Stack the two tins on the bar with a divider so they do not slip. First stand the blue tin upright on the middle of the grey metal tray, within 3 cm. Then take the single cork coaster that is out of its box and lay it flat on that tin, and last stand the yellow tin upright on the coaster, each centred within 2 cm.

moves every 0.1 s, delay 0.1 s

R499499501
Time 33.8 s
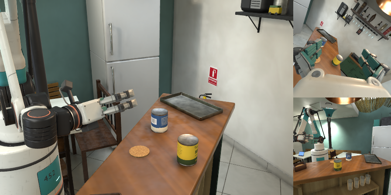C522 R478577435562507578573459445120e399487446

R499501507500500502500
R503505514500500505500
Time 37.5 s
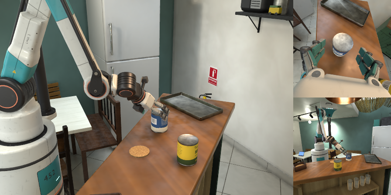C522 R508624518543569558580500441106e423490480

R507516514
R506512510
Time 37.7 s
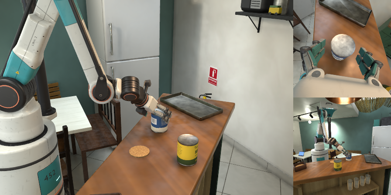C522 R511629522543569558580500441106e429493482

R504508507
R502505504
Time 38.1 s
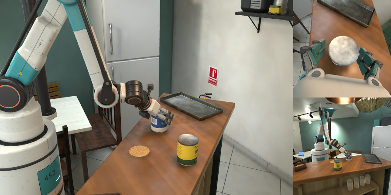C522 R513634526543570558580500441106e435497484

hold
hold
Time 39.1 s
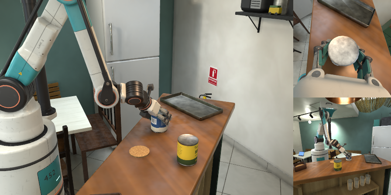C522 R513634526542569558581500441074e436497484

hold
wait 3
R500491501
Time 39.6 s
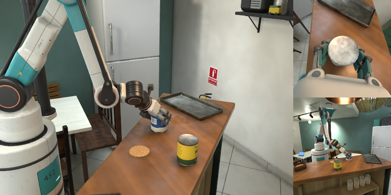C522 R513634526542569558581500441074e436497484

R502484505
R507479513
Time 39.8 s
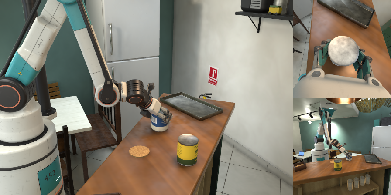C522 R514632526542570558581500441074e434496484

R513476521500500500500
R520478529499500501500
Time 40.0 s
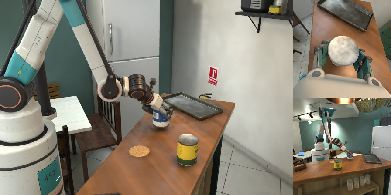C522 R516628530542570558581500441074e431494485

R524482535499501501500
R526485538499503500500
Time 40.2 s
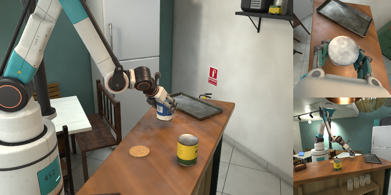C522 R522624537541572557581500441074e428493488

R527487538500503500500
R526489538500503500500
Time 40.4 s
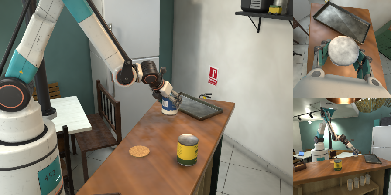C522 R528621546542572555579500439074e427493491

R526491538500504499500
R526493539501505499500
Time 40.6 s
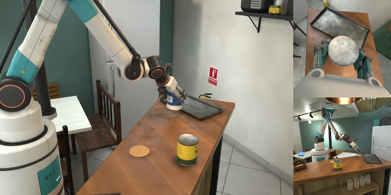C522 R534619555543573554578500437074e429494495

R527495539501505499500
R526498539501505499500
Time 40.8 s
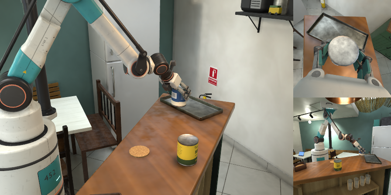C522 R541619564545573552576500434074e431496499

R525500538501504498500
R523504536502504498500
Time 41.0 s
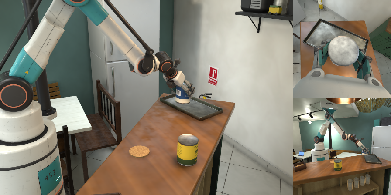C522 R547619573547572551573500432074e434500503

R519508532502504498500
R515511525
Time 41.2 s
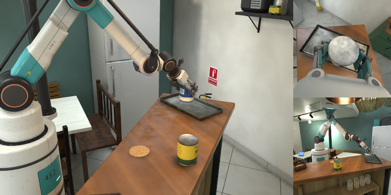C522 R552621581549571550571500430074e438504508

R510512518501502499500
R506510511
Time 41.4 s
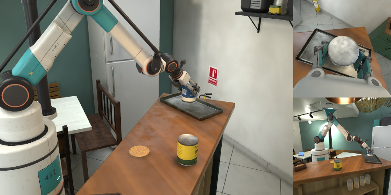C522 R556624586551570550570500429074e441508512

R502508507501501499500
R500503503
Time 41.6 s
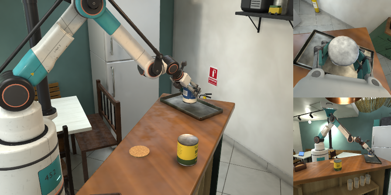C522 R557626589552570550569500428074e443510514

hold
hold
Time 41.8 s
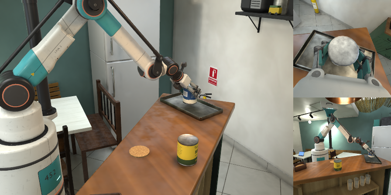C522 R558627590552569550569500428074e444512515

hold
hold
R498503498
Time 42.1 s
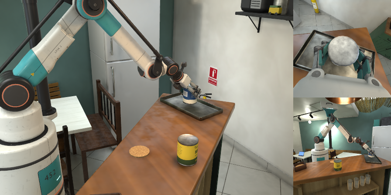C522 R558627590552569550569500428074e444512515

R498508498
R499509499
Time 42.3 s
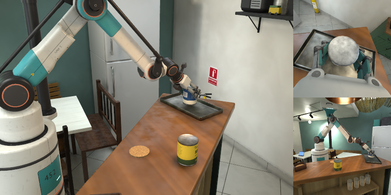C522 R557629589552569550569500428074e445512515

R499508499
R499506498
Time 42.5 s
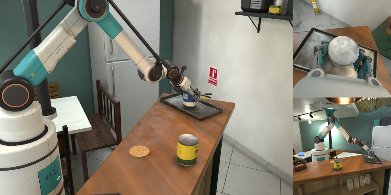C522 R558632589552569550569500428074e446514516

R498503498
hold
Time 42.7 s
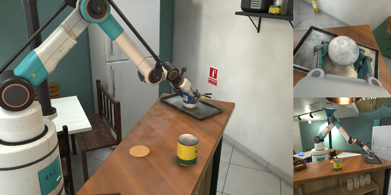C522 R558633589552569550569500428074e447515516

hold
hold
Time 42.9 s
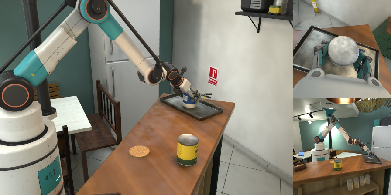C522 R558633589552569550569500428074e447515516

R499500500500500500529
hold
hold
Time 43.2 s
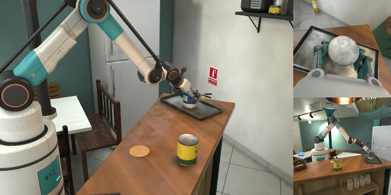C522 R558633589552569550569500428075e447515516

hold
hold
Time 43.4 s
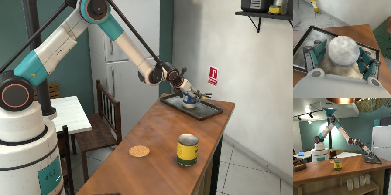C522 R558634589552569550569500428103e447516516

hold
hold
R492494493500501500506
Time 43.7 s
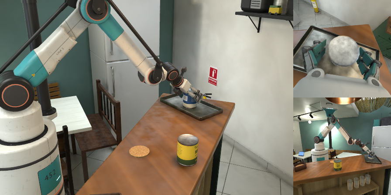C522 R558634589552569550569500428103e447515516

R485489485500501500512
R477485474500501500500
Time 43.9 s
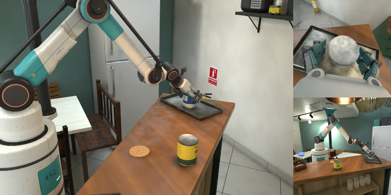C522 R557633588552569549569500427104e446514516

R472485466500502500506
R470486461
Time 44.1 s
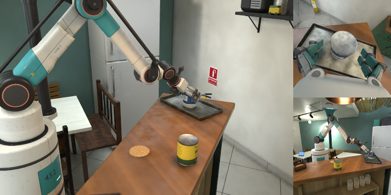C522 R552630583553569549568500427115e443510513

R470488458499501501500
R472491455499502501500
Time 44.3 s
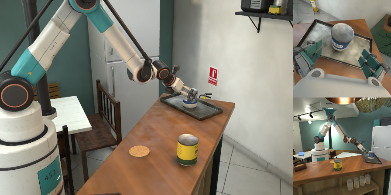C522 R546627574554569548567500426120e439504508

R473493454499502501500
R474494452499502501500
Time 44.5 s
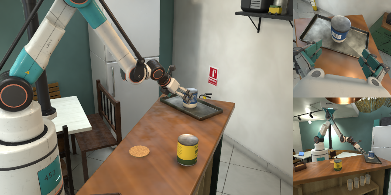C522 R540625565554570547566500425120e434500504

R474495451499503501500
R475496451499504501500
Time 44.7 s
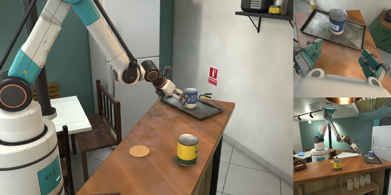C522 R534624554554570546565500424120e431496499

R475497451500504501500
R475497452500504500500
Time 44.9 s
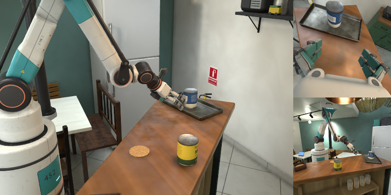C522 R529624543555571544563500422120e427493494

R475496451499504500500
R474495452499505501500
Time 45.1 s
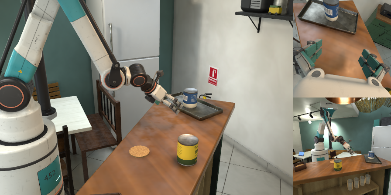C522 R523623533556571543560500420120e424491490

R473495452499505501500
R472493453499506500500
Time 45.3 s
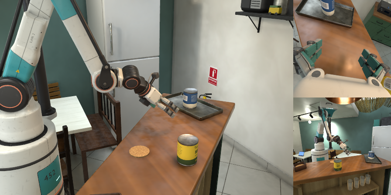C522 R518622522558571541557500418120e419488486

R472492453500506500500
R471490454500507500500
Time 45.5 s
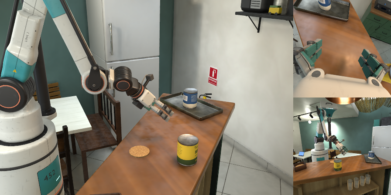C522 R512621511559571538554500416120e414486482

R470488455499507500500
R467486458499507500500
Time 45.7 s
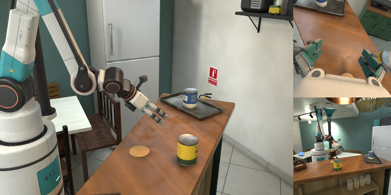C522 R505619501561571535550500413120e408484479

R467483460500508500500
R466481463500509500500
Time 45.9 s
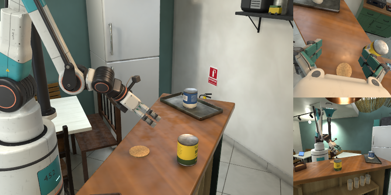C522 R498616492563571532546500411120e399482477

R466479467499508500500
R469480474499507499500
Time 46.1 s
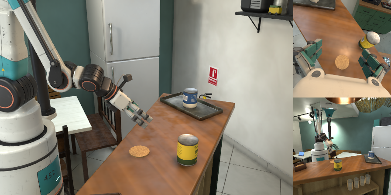C522 R491612484564571529540501408120e386480478

R474482480500506499500
R481485485500505500500
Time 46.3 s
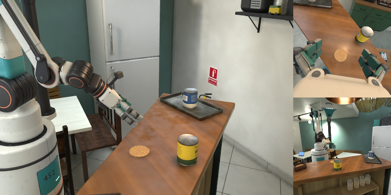C522 R484608478566571525535500406120e371480481

R486489489499504500500
R492493494
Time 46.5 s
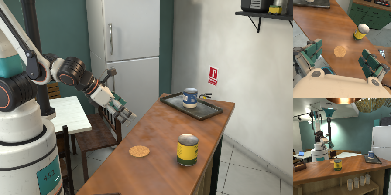C522 R479605475567571523532501405120e361481485

hold
hold
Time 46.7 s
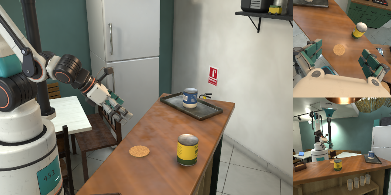C522 R477603473567571521530500405120e356482487

hold
R499500500
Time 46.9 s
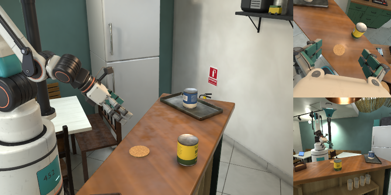C522 R478603473567571521530500405120e356482487

R498503500e501504500
R498510499e499512500
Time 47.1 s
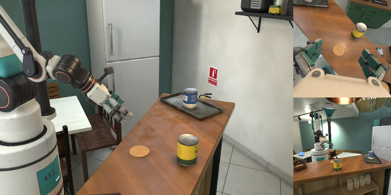C522 R478603473567571521530500405120e356482486

R498518499e502518500
R499523500e508519497
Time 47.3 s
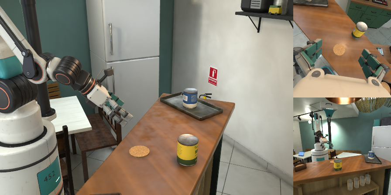C522 R478606473567571521530500405120e356484486

R499523500e509518497
R499520499e504519499
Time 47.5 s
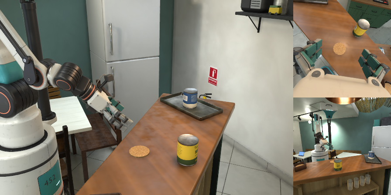C522 R478611473567571521530500405120e358489486

R498518499e499520500
R498518500e500520500
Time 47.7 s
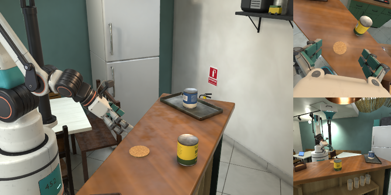C522 R478616473567571521530500405120e359493485

R498518500e500520500
R499516499e495521502
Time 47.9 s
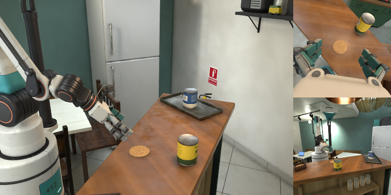C522 R478621473567571521530500405120e359497485

R499510499e488521504
hold
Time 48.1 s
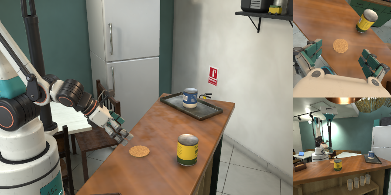C522 R478625473567571521530500405120e358502486

hold
hold
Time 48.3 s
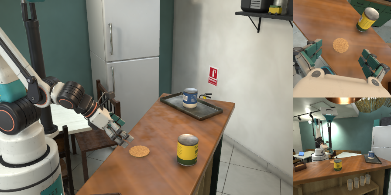C522 R478626473567571521530500405120e355505487

hold
hold
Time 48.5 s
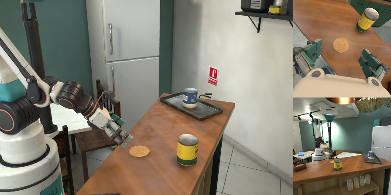C522 R478626473567571521530500405120e356505487

R505507502500500500480
R512515505
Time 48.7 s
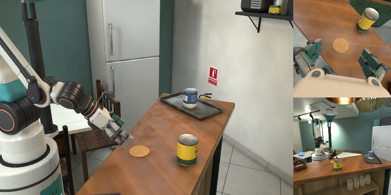C522 R478626473567571521530500405120e356505486

R520520506501500500500
R523523507501500500500
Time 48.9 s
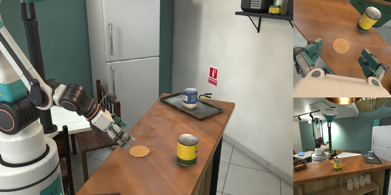C522 R480629474568571521530499405113e365503483

R520522507
R515518505
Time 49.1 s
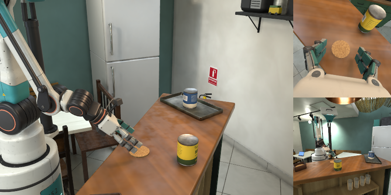C522 R486635476568570521530500405100e381502478

R509511504
R505506502
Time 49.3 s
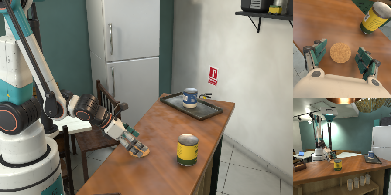C522 R490639477568570521530500405100e393503476

R502503500
hold
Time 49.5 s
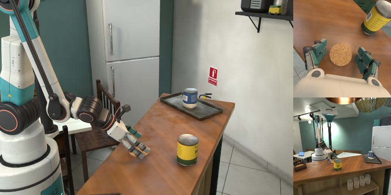C522 R492641478568570521530500405100e398504475

hold
hold
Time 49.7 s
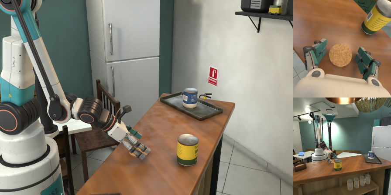C522 R492641478568571521530500405100e399504475

R499499499500500500493
R500500499500500500460
R500500499500500500460
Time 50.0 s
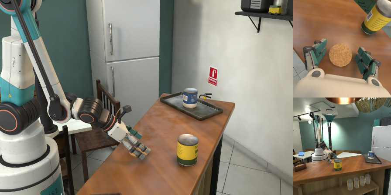C522 R492641478567571521530500405100e399504475

R499499500500500500460
R499500500500500500460
